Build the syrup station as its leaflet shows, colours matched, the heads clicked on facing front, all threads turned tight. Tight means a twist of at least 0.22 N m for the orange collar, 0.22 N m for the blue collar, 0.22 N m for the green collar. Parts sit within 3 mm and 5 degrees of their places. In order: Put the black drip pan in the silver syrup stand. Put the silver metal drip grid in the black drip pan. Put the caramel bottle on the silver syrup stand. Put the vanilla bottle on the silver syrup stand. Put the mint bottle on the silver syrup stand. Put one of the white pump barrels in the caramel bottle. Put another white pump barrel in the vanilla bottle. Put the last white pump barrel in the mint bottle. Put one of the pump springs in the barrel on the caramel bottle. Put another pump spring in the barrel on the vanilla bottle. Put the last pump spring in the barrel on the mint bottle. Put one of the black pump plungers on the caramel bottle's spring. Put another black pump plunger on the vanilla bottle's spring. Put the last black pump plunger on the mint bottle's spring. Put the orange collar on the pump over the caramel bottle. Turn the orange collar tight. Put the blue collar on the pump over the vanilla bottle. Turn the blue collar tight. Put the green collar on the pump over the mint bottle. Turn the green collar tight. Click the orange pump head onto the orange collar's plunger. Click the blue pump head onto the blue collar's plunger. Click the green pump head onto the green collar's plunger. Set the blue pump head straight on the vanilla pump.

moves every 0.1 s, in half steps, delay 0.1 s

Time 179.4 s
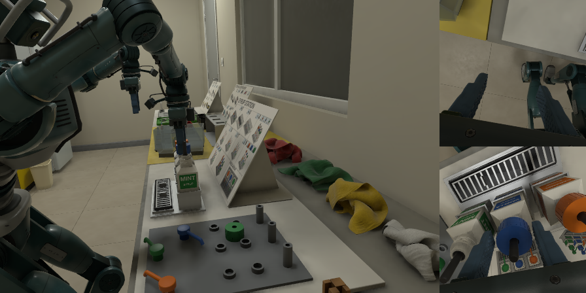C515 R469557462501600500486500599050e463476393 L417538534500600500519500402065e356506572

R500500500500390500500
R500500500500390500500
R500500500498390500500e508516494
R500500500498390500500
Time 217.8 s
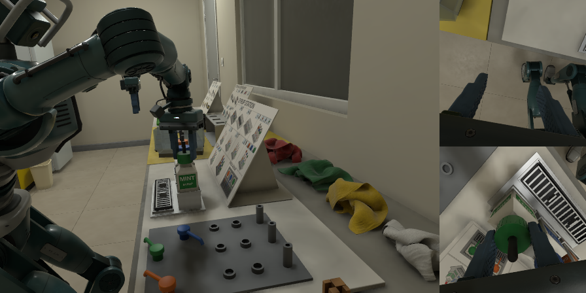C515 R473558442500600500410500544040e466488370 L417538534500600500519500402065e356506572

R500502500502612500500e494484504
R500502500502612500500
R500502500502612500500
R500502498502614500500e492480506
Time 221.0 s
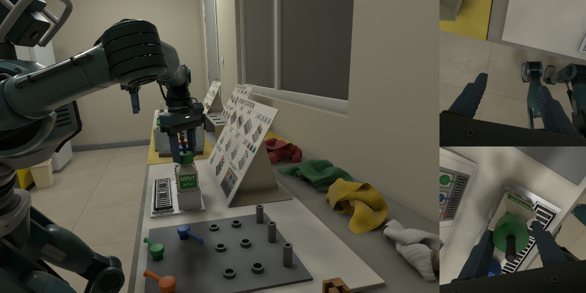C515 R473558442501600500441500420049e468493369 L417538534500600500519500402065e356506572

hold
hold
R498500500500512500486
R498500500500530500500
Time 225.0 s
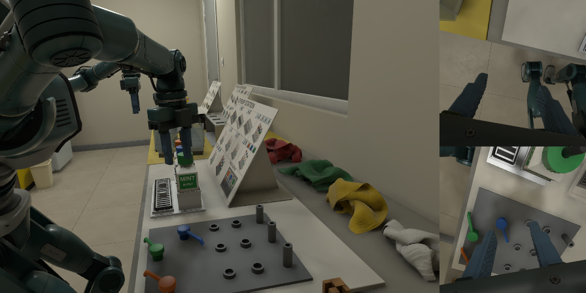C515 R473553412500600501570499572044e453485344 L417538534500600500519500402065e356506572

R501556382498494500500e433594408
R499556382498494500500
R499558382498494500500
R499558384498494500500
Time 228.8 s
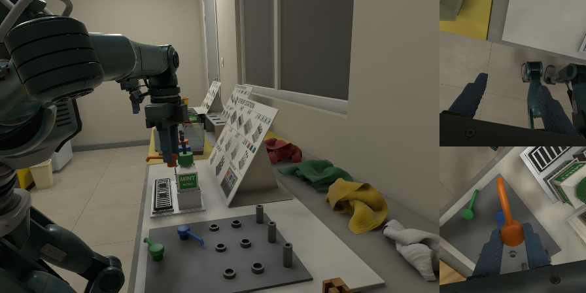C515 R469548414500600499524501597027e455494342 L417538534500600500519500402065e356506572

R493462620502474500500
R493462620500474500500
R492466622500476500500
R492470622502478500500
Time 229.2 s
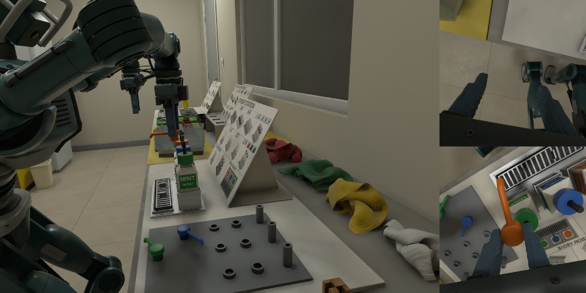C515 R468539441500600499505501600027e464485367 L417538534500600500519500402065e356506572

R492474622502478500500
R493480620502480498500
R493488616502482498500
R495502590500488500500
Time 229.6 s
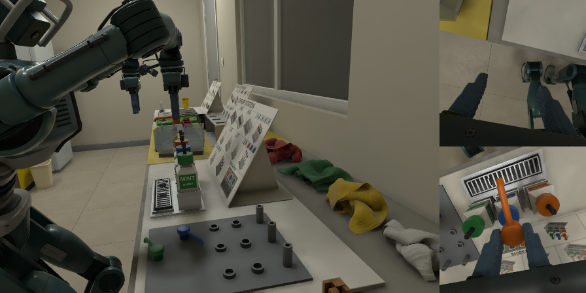C515 R466533468500600499488501599027e466482394 L417538534500600500519500402065e356506572

R498514558500492500500
R501512526
R502504508
Re498494498
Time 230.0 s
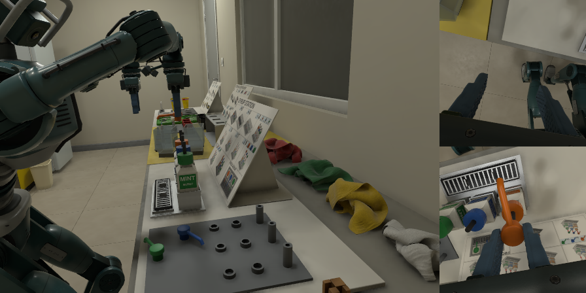C515 R465534482500600499481501598027e464483408 L417538534500600500519500402065e356506572

hold
hold
hold
R502520496
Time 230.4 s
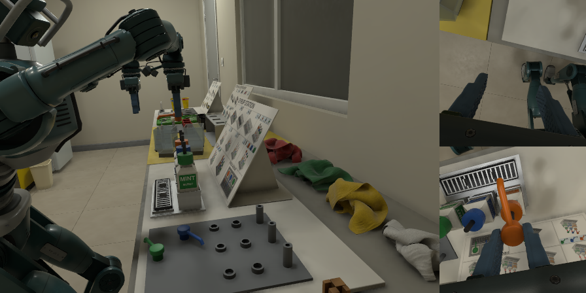C515 R465534482500600500481500598027e463483408 L417538534500600500519500402065e356506572

R502538496500498500500
R500540498
R500532500
R500522500
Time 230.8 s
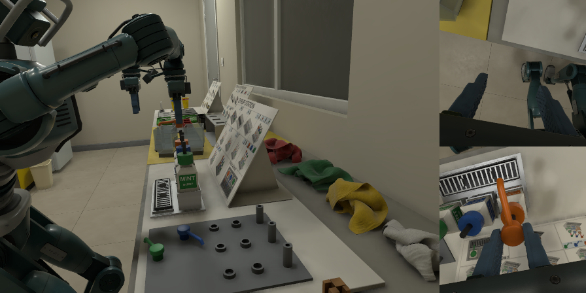C515 R465540482500600500480500598027e465485408 L417538534500600500519500402065e356506572

R500514500
R498514500500500500500
hold
hold
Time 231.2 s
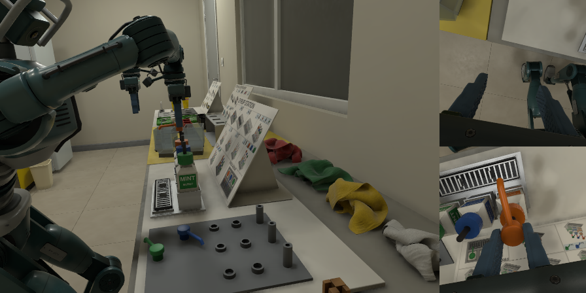C515 R465542482501600500481500598027e465486407 L417538534500600500519500402065e356506572

hold
R500494498
R500474498
R502458500
R500458502
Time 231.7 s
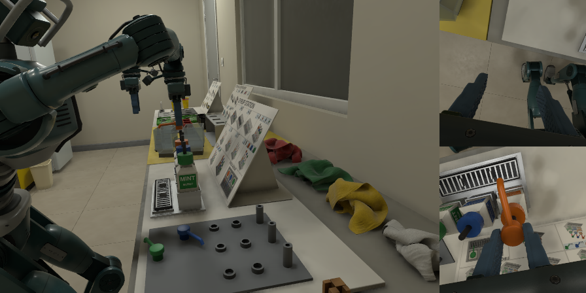C515 R465540481500600500480500598027e465485407 L417538534500600500519500402065e356506572

R500476502
hold
hold
hold
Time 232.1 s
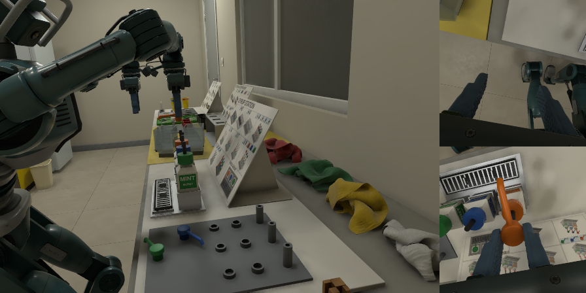C515 R465534482500600500480500598027e464483407 L417538534500600500519500402065e356506572

hold
R502516500500500496500
R504530502500500494500
R504534502
R502530500
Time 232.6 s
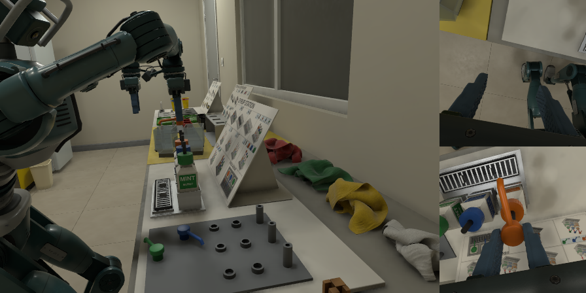C515 R466538482503600500480501598027e464484408 L417538534500600500519500402065e356506572

R500522498
R500514500
hold
hold
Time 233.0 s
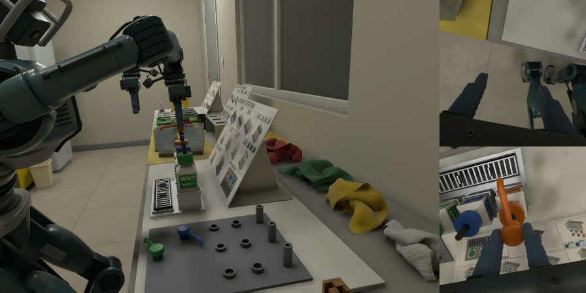C515 R466543482503600500481501598027e465486408 L417538534500600500519500402065e356506572

hold
R500510500
R500518500
R500524500
R500530498500500500500
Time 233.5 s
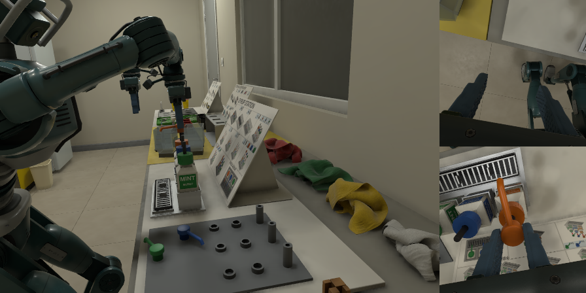C515 R466543482503600500481500598027e465486408 L417538534500600500519500402065e356506572

R500534498
R500538498
R500538498
hold
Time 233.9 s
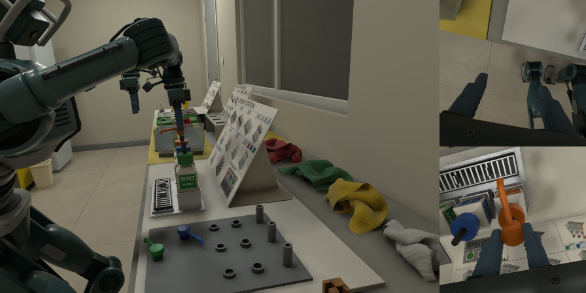C515 R466545482504600501481500598027e465487407 L417538534500600500519500402065e356506572

hold
R500516498
R500504498
R500502500
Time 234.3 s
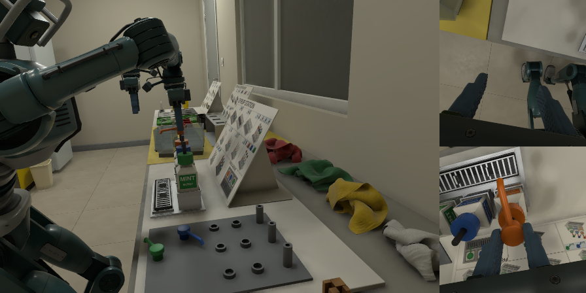C515 R466545482504600501481500598027e465487407 L417538534500600500519500402065e356506572

R500502500
hold
R500504500
hold
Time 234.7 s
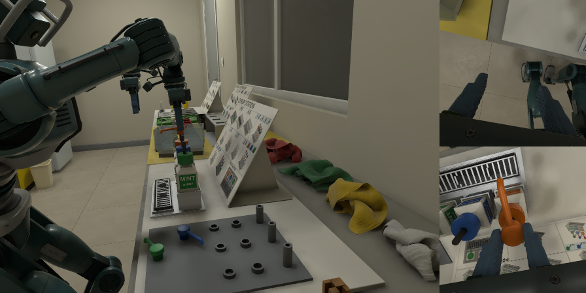C515 R466545482503600500481500598027e465487407 L417538534500600500519500402065e356506572

R500506500500500500513
hold
hold
hold
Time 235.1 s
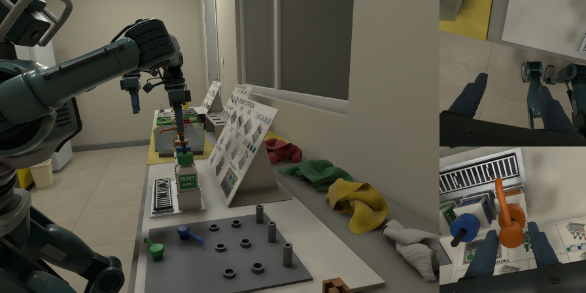C515 R466546482503600500481500598040e465487407 L417538534500600500519500402065e356506572

R500496500
R500482500
R500468492500502500504
R505466452500514500500
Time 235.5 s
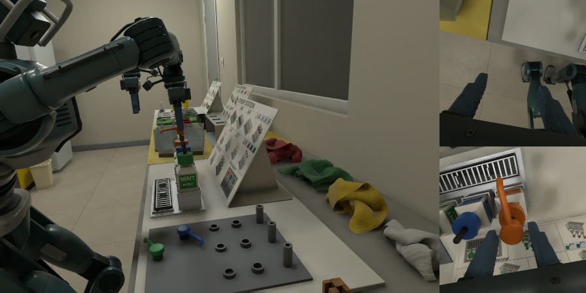C515 R466543482503600500481500598040e465487407 L417538534500600500519500402065e356506572

R511472406500526500500
R516482378500536500500e503478384
R516492370500544502500e496486376
R514502370500550502500e490498374
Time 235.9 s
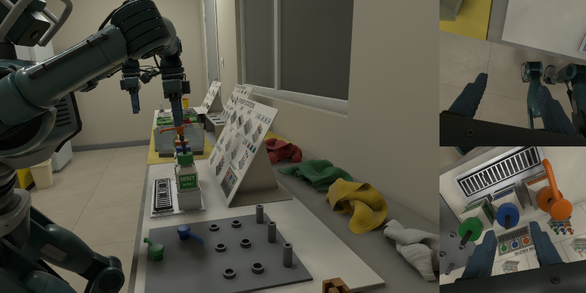C515 R468538461504600500502500600044e466482390 L417538534500600500519500402065e356506572

R516512368500552502500e482510375
R516524368500554502500e474520377
R514534372500556502500
R514546378500556502500
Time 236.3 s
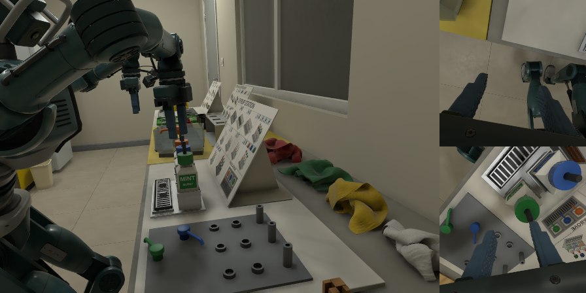C515 R471542432502600500541499591044e462484362 L417538534500600500519500402065e356506572

R513560384500556502500
R511578396498554502500
R509592410498550500500
R506606434500544500500e469548449
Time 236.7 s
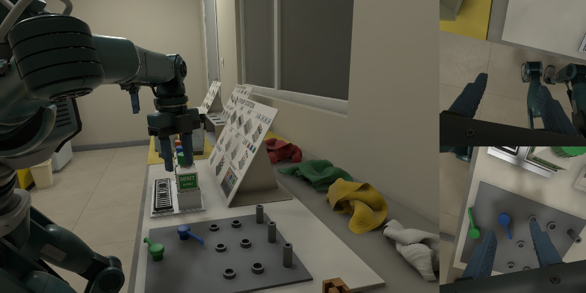C515 R474557409500600500575500566044e453495340 L417538534500600500519500402065e356506572

R503610454502538500500e483542473
R503594476500528500500e496532488
R500570490500518500500e504518500
R500536498500508500500
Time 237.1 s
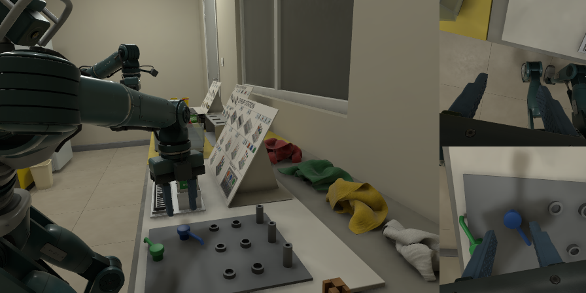C515 R475578400500600500589500545044e449505332 L417538534500600500519500402065e356506572

R500510500
hold
R500500500500500500500
R500502500
R500512500
R502526500500502500500
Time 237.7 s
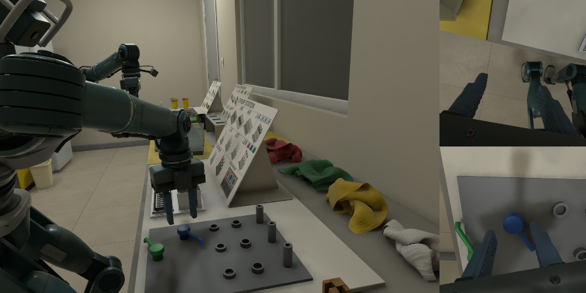C515 R475581400500600500590500543044e450506333 L417538534500600500519500402065e356506572

R500538500e506520502
R500540500500500500473e506522502
R500526500
hold
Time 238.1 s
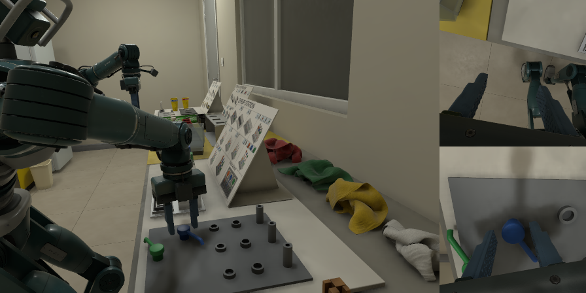C515 R475589400500600500591500542041e451509334 L417538534500600500519500402065e356506572

hold
hold
hold
hold
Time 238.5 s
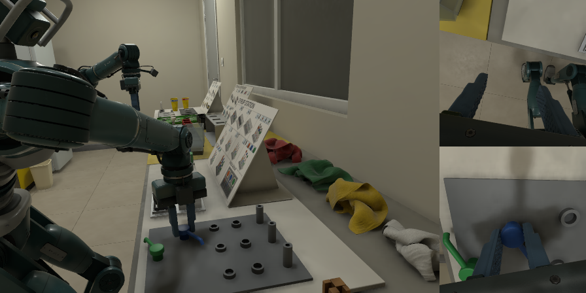C515 R475590400500600500591500542027e451509334 L417538534500600500519500402065e356506572

R500488500
R500474500500494500500
R500446504500466500500
R500422508500436500500
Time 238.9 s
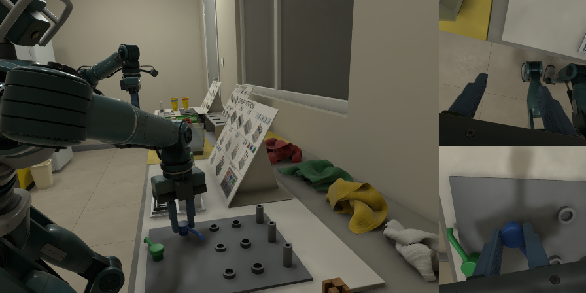C515 R475586400500600500588500547027e451509333 L417538534500600500519500402065e356506572

R500414514498418500500
R499418520498408500500
R499424526498404500500e510470516
R497430530498404502500e513468520
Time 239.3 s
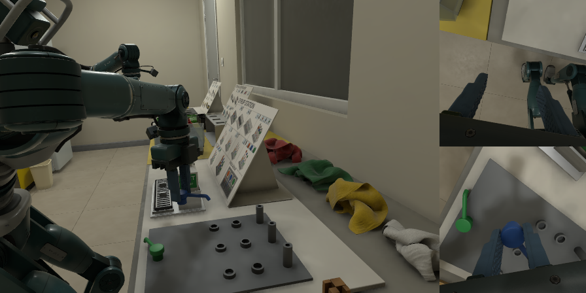C515 R474567403500600500543500590027e450504333 L417538534500600500519500402065e356506572

R497438534498404502500e517470527
R497444536498404500500e517472527
R497446540500404500500
R497450544500404502500
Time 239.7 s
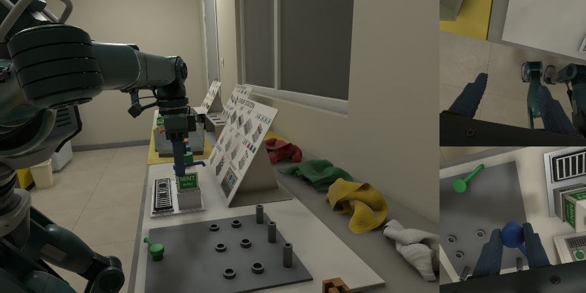C515 R474553411501600500471500596027e453498339 L417538534500600500519500402065e356506572

R497454546498404500500
R497458548498404500500
R495460550500406500500e519474545
R494462554500406502500
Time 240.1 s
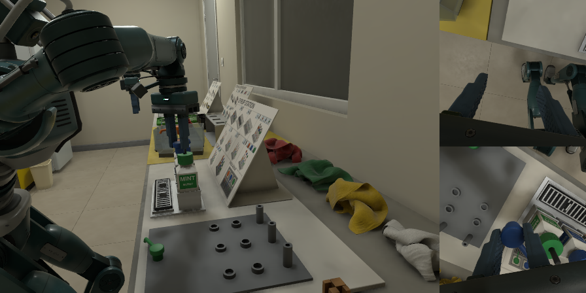C515 R473543421500600500415500552027e458493347 L417538534500600500519500402065e356506572

R494464556500404500500
R494468558500404500500
R494472562498404500500
R494474566498404500500
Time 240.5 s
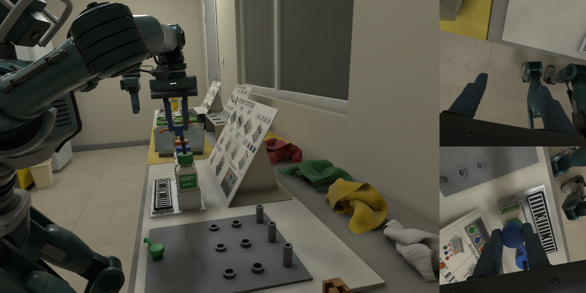C515 R472535434500600500402500482027e463489359 L417538534500600500519500402065e356506572

R494476570500404500500e516490566
R494480574500404500500e514490570
R494488580500406500500e514498578
R492500582500410500500
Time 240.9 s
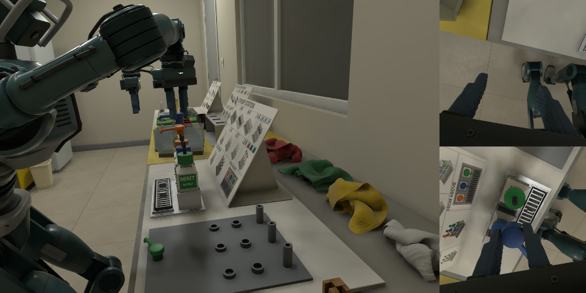C515 R470530449500600500439500421027e467487374 L417538534500600500519500402065e356506572

R494514566500428500500
R495526544500448500500
R497520522500472500500
hold
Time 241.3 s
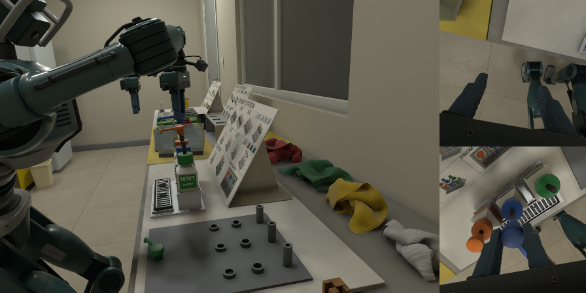C515 R469534462500600500483500401027e469490388 L417538534500600500519500402065e356506572

hold
R500500498502500500500
hold
R500500500500500500500
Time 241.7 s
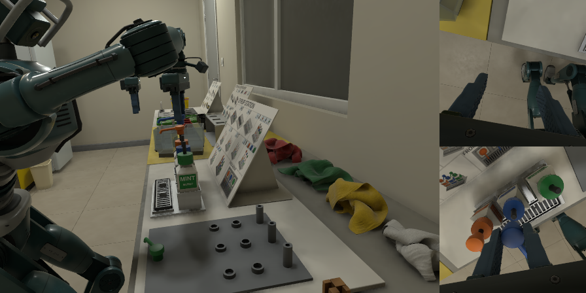C515 R469534462500600500484500401027e469491389 L417538534500600500519500402065e356506572

hold
hold
R502520496
R504538494500498500500
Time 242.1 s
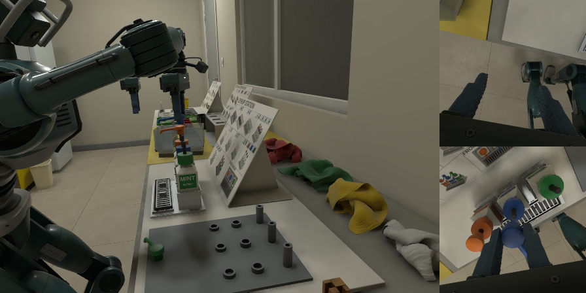C515 R469534462500600500484500401027e469491389 L417538534500600500519500402065e356506572

R504540496
R502530498
R500522500
R500514500
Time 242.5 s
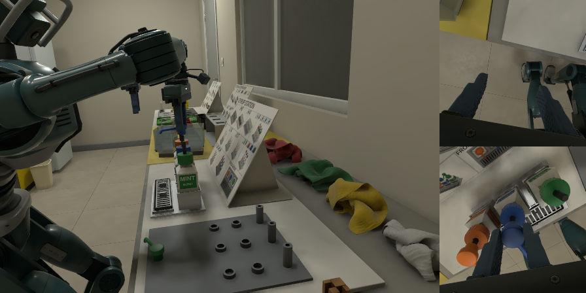C515 R470542461500600500485500401027e470494388 L417538534500600500519500402065e356506572

R500506500
R500502500
hold
hold
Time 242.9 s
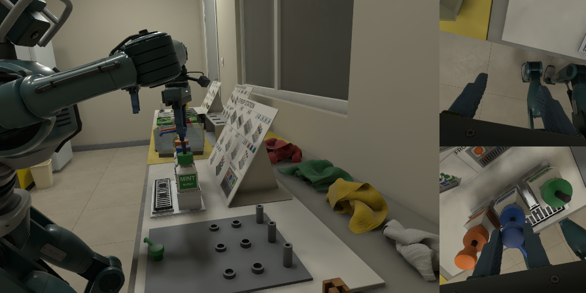C515 R470543462500600500485500401027e471495388 L417538534500600500519500402065e356506572

hold
R500510500
R500518500
R500524500
R500528498
R500534498
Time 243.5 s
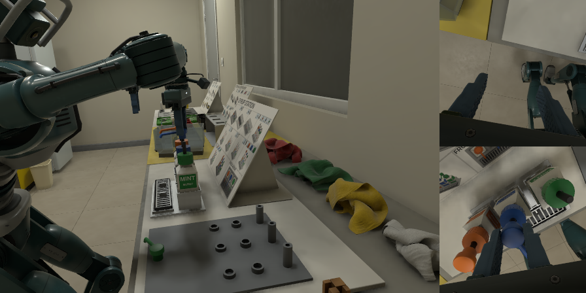C515 R470545462501600500485500401027e471496387 L417538534500600500519500402065e356506572

R500532498
R500534498
hold
hold
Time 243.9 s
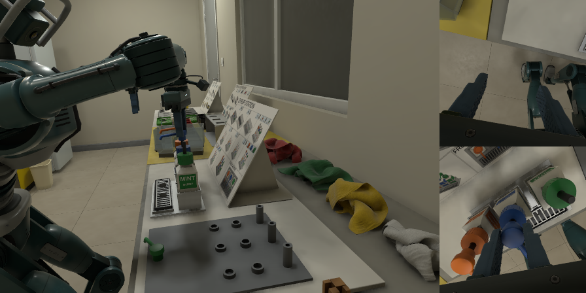C515 R470546462501600501485501401027e471497387 L416538534500600500519500402065e356506572

hold
R502516498
R502502498
R502500500
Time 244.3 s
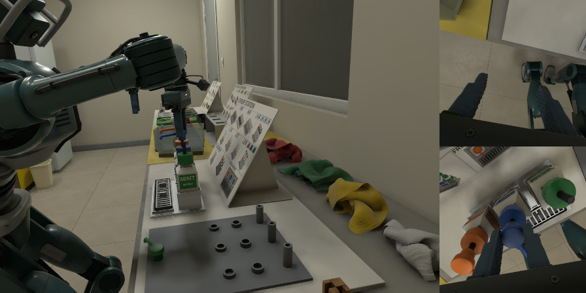C515 R470546461500600500485500401027e471497387 L417538534500600500519500402065e356506572

R500500500
hold
R498502500
R498504500
